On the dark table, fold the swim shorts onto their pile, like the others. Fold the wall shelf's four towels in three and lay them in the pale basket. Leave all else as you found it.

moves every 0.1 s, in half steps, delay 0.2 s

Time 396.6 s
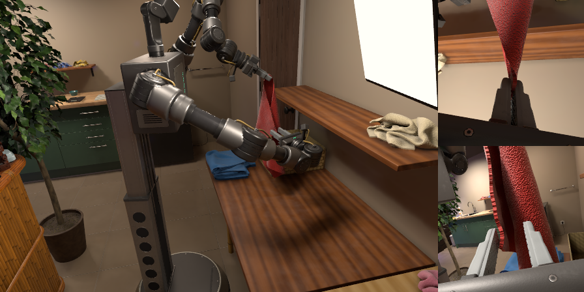C524 R555613546451481585586500550034e520594468 L553558558583556502510481598003e493471593

hold
hold
hold
hold
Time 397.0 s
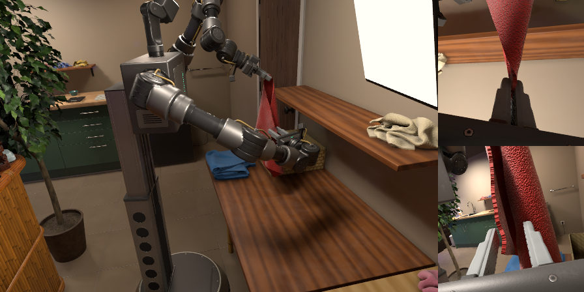C524 R554612547451481585586500550034e520593466 L553558558583556502510481598003e493471593

hold
hold
hold
hold
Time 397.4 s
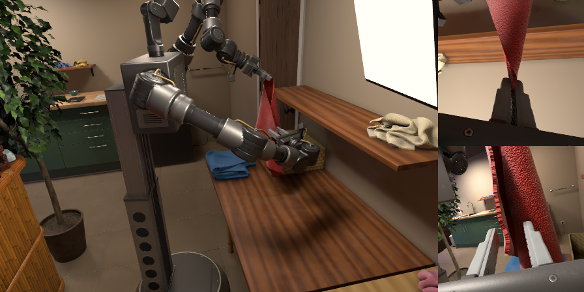C524 R554612547451481585586500550034e520593466 L553558558583556502510481598003e493471593

hold
hold
hold
hold
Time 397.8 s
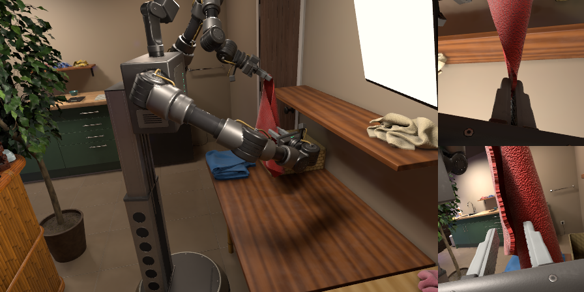C524 R554612547451481585586500550034e520593466 L553558558583556502510481598003e493471593

hold
hold
hold
hold
hold
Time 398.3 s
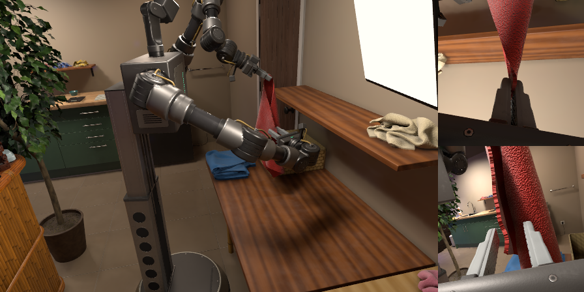C524 R554612547451481585586500550034e520593466 L553558558583556502510481598003e493471593

hold
hold
hold
hold
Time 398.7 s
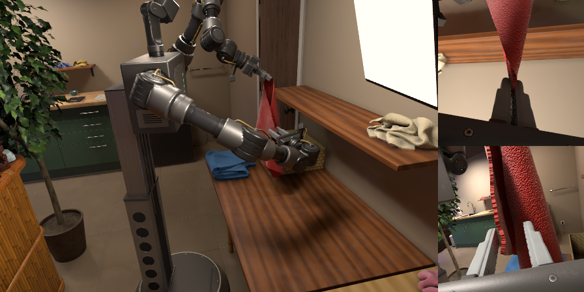C524 R554612547451481585586500550034e520593466 L553558558583556502510481598003e493471593

R500500500500500500493
hold
hold
hold
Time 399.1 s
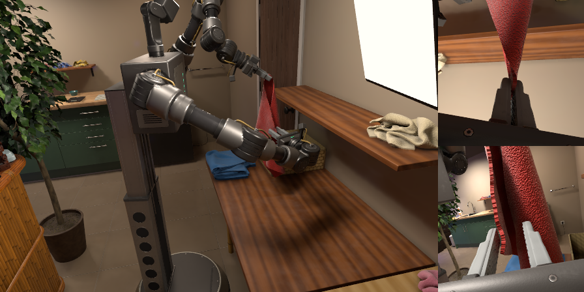C524 R554612547451481585586500550027e520593466 L553558558583556502510481598003e493471593

R497500499500500500493
hold
hold
R498498501500500500494
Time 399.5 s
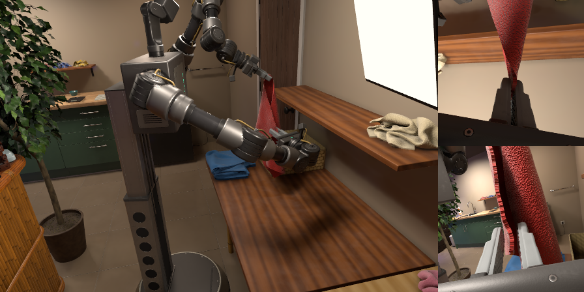C524 R554613547451481585586500550020e520593466 L553558558583556502510481598003e493471593

hold
hold
R499500498500500500495
hold
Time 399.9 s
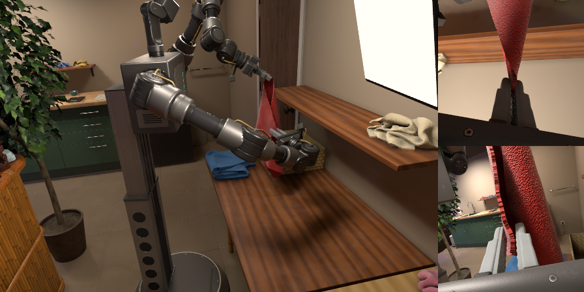C524 R553612547451481585586500550014e519593466 L553558558583556502510481598003e493471593

R499500498500500500497
hold
hold
R498500501
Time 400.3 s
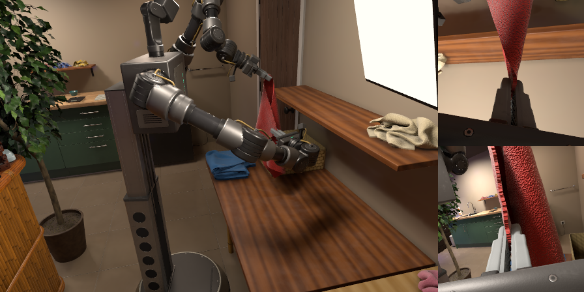C524 R553612547451481585586500550004e519593466 L553558558583556502510481598003e493471593

hold
R498500501500500500490
hold
hold
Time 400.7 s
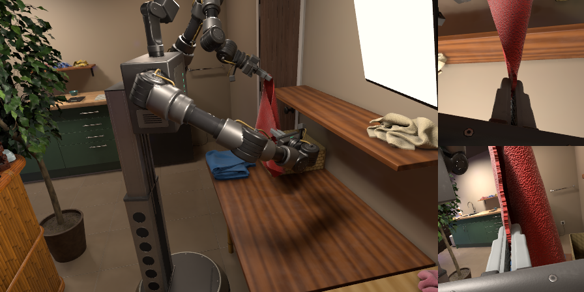C524 R553612547451481585586500550003e519593466 L553558558583556502510481598003e493471593

hold
hold
hold
hold
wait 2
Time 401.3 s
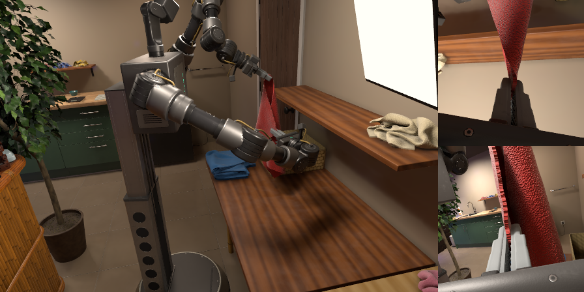C524 R553612547451481585586500550003e519593465 L553558558583556502510481598003e493471593

R505500482492502497500 L503506505493490504500
R510500466484504495500 L504512509485478510500
R515498454480506492500 L505516511482472513500
R514500457479504493500 L506516508482472513500
R515498459478504491500 L507516510481470512500
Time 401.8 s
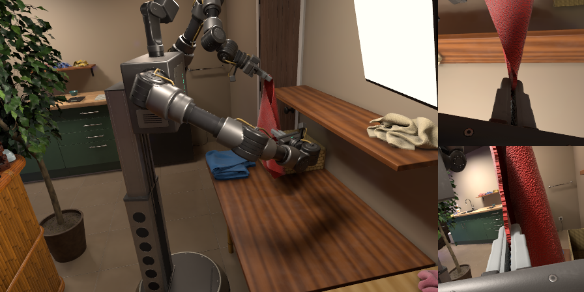C524 R554612544452486586587501549003e520590462 L553559559581558505504486599003e494472593

R514498462478504491500 L505516511481470512500
R514496462478506491500 L505518511482470513500
R513496462479506493500 L504518509480470514500
R514494462479506493500 L505516506481472512500
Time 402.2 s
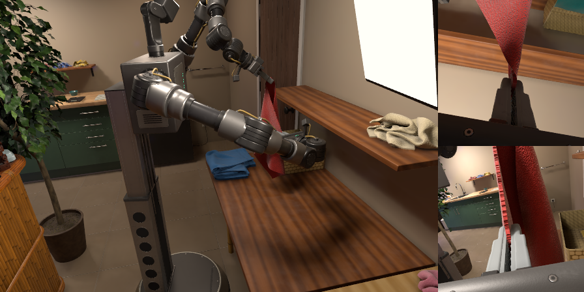C524 R557612536454502589589503546003e522579454 L555563561574566513484498599003e498474595

R514496464479504493500 L504516504481472512500
R514494464478504491500 L505516506482470513500
R514494466478504491500 L505518506480470514500
R513492467479506493500 L504518504482472513500e517512512
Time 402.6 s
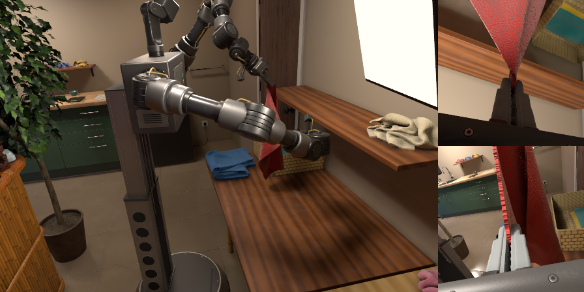C524 R560611528458517589591505542003e523567448 L556566562564574517465509593003e502476597

R514492469477506494500 L504518504481472512500
R512492470477506494500 L504516503481470512500
R512492470478504491500 L505516502482470513500
R513492471478504491500 L505516502482470513500
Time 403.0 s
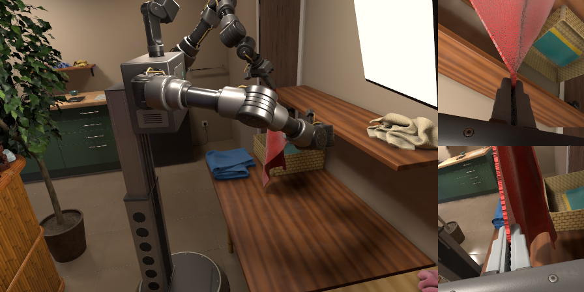C524 R563610522463533587592506538003e524554445 L557570563553582519446516583003e506479599

R514490473478504491500e496438496 L505516502482472513500
R513490476479506493500e493442495 L505518502481472512500
R512488474479506493500e490442498 L504518500481472512500
R512486474476504492500e491444500 L505516497481470512500
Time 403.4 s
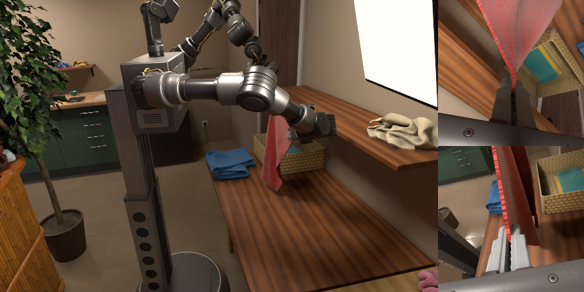C524 R565608516467547582594506534003e524542445 L558574563542589518429520567003e511483602

R512486474476504492500e491444504 L506516495480470514500
R511484477478504491500e492448506 L506518495480472514500
R512484479479506493500e491448509 L508518494482472513500
R512482479479506493500e490452507 L507518492482472513500
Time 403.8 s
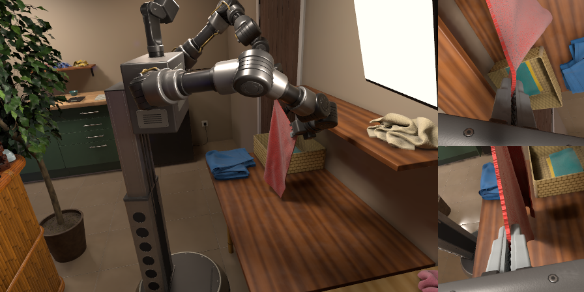C524 R567606511473561575595506530003e522531444 L559577563530594513415520548003e515488606

R511480477479506493500e491454509 L506516490481470512500
R512480479478504491500e489456510 L506518490481470512500
R510478479476504492500e491458513 L507518488481472512500
R510476484476504492500e492460515 L509518487482472513500
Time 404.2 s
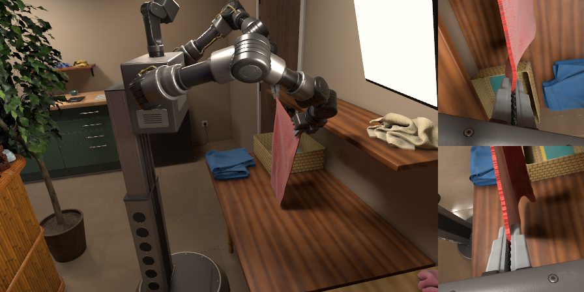C524 R570603506479572566597505525003e520521445 L561581561519598506405517528003e520493609

R510476484479506493500e492462515 L509518487482472513500
R512476483479506493500e492466515 L509518487479470512500
R511476481479506493500e493468517 L508518485479470512500
R509474487479504493500e492468520 L510518484481470512500
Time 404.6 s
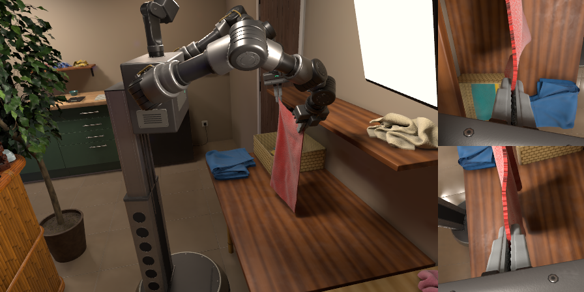C524 R572598503486583555598503522003e518514448 L562585558510599497401510507003e524499613

R507474488479504493500e495470521 L508516485483474511500
R505482493 L506510490488482508500
R503492496494502496500
hold
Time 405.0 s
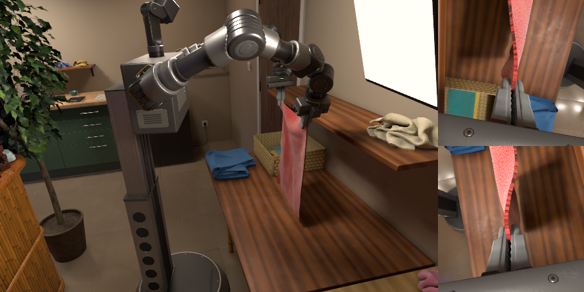C524 R574593499492590542598501518003e516507451 L564588555504599485401502486003e528506617

R499500498500500500500
hold
hold
hold
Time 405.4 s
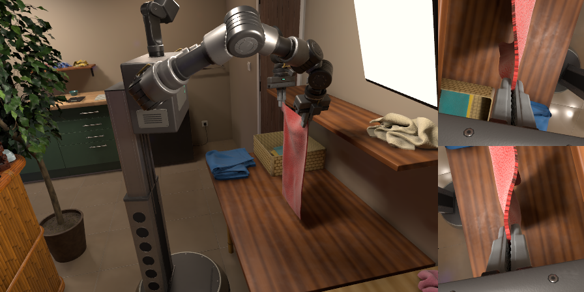C524 R574592499493591540598500517003e516506452 L565589555503599483402500482003e528507618

hold
hold
R498498501
hold
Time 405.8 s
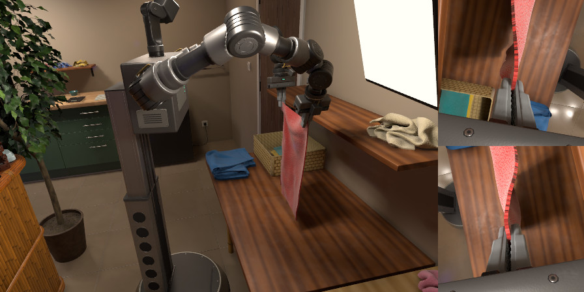C524 R574592499493591540598500518003e516506452 L565589555503599483402500482003e528507618

hold
hold
hold
hold
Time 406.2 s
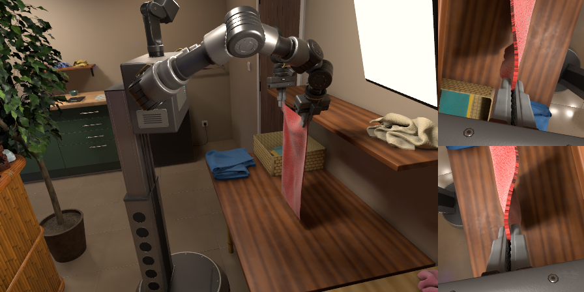C524 R574592499493591540598500518003e516506452 L565589555503599483402500482003e528507618

R500500500
hold
hold
hold
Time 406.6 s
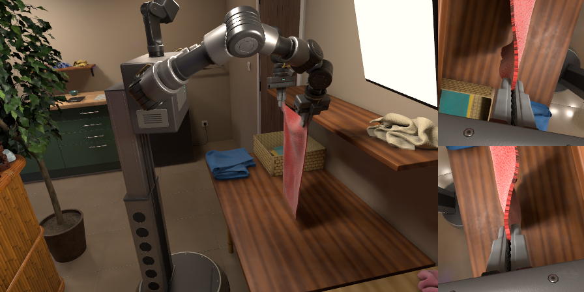C524 R574592499493591540598500518003e516506452 L565589555503599483402500482003e528507618

hold
hold
hold
hold
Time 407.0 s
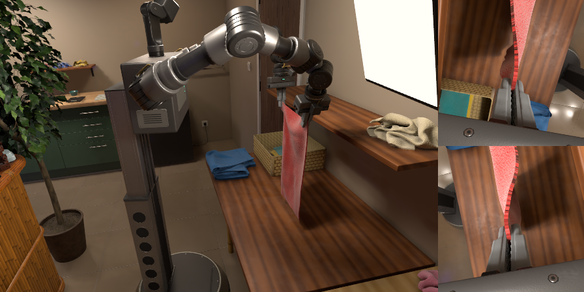C524 R574592499493591540598500518003e516506452 L565589555503599483402500482003e528507618

hold
hold
hold
hold
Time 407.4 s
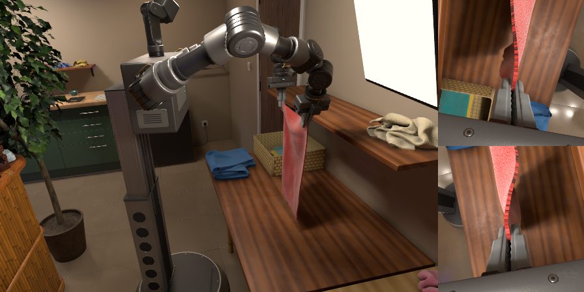C524 R574592499493591540598500518003e516506452 L565589555503599483402500482003e528507618

hold
R502510499 L499508503
R503520496 L502514504503500501500
R503528496e510526493 L502520504
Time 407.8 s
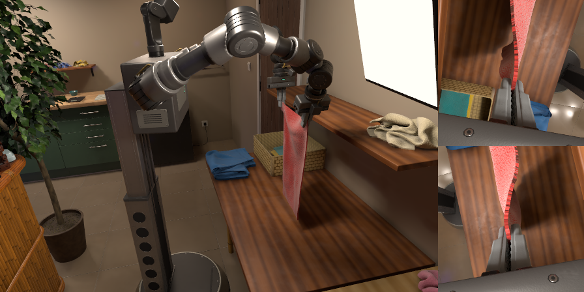C524 R574592499493591540598500518003e516506452 L565589555503599483402500482003e528507618

R503528496e509526491 L504520503
R504528494e509526491 L502520504502500499500
R504526494e508524494 L502518504503500501500
R503526496e508524494 L500518504503500501500
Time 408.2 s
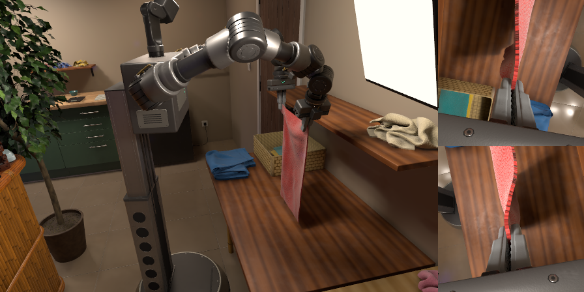C524 R575597499492591540598500518003e518510451 L565592555502599484402499483003e529509617

R501524497e506522495 L500518504
R501516497 L499512503502500499500
hold
hold
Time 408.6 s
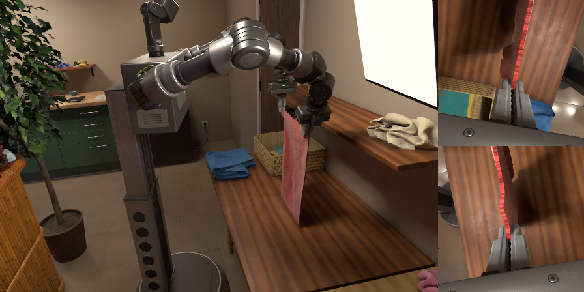C524 R576602498493591540598500518003e520515450 L566596556502599486401500483003e530511617

hold
hold
hold
hold
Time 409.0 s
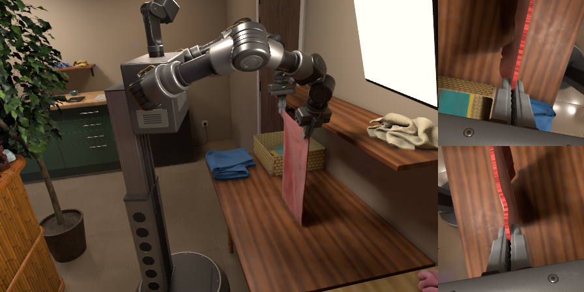C524 R576603497493591540598500518003e520516450 L565597556502599486401500483003e530511616

hold
hold
hold
hold
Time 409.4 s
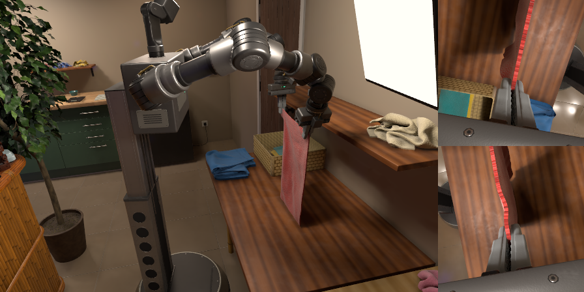C524 R576603497493591540598500518003e520516450 L566597556502599486401500483003e530511616

hold
hold
hold
hold
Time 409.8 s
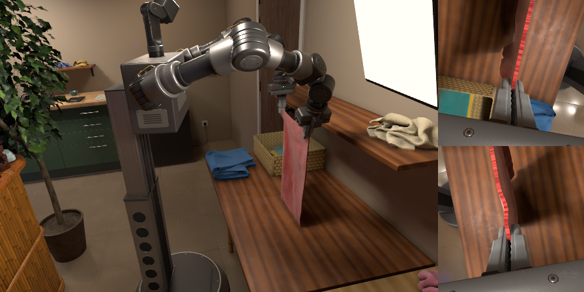C524 R576603497493591540598500518003e520516450 L565597556502599486401500483003e530511616

hold
hold
hold
hold
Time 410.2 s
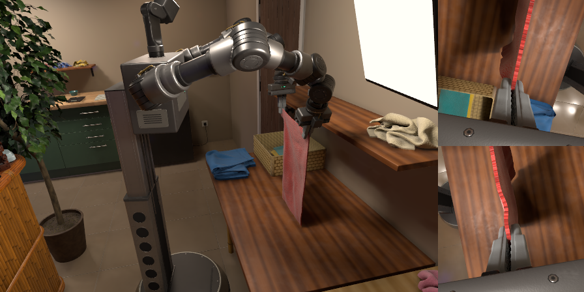C524 R576603497493591540598500518003e520516450 L565597556502599486401500483003e530511616

hold
hold
hold
hold
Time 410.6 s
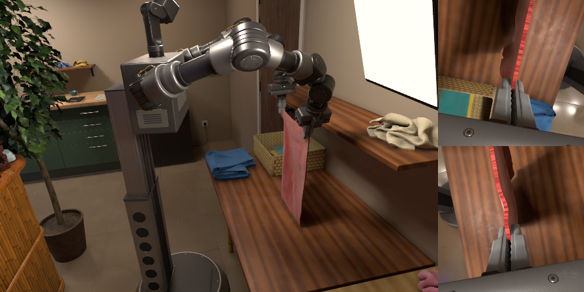C524 R576603497493591540598500518003e520516450 L565597556502599486401500483003e530511616

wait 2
R497502499 L497502499
R486514498499500503500 L486512498500498504500
R471526496499500507500e501520484 L473526495499498507500
R463532494498500510500e499528476 L463532494498500510500
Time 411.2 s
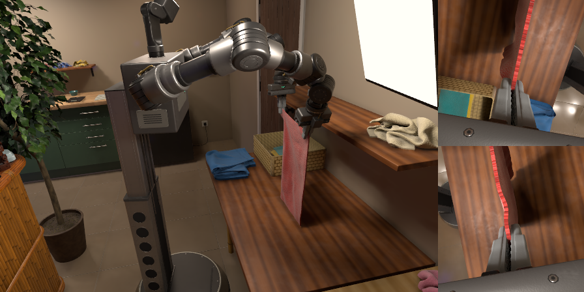C524 R575604497492591540598500518003e520516450 L565597556502599486402500483003e530511616

R462530490498500510500e498530474 L461530493498500510500
R458526492497500508500e496526473 L459526494498500510500
R455520491497500508500e494526470 L456520493498500510500
R452516493497500508500 L454516492497500508500
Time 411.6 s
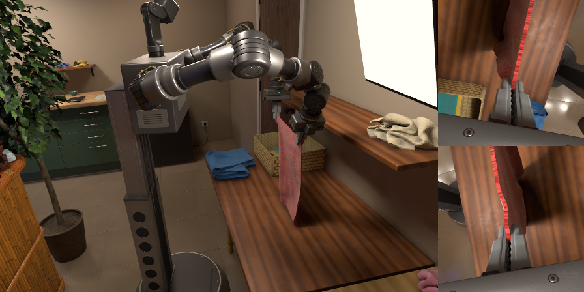C524 R568610496487591539598506518003e520520446 L558603555496599486402494482003e532515617

R451516491498500510500 L452514493497500508500
R451516491498500510500 L452516493498500510500
R452514493498500510500 L452516493498500510500
R452516493498500510500 L452516493498500510500
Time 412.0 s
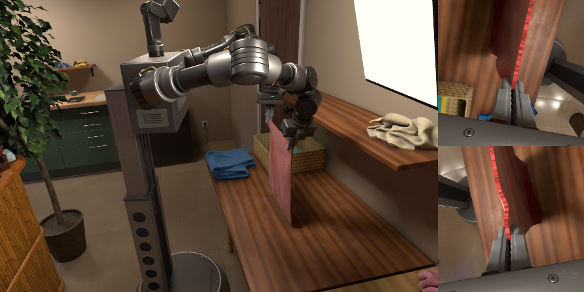C524 R559613494482591538598512518003e518524440 L549607553491598484402488483003e533518619

R454518492498500510500 L454516492498500510500
R454518492498500510500 L454518492498500510500
R454518492499500507500 L454520492498500510500
R453520490499500507500 L456522493497500508500
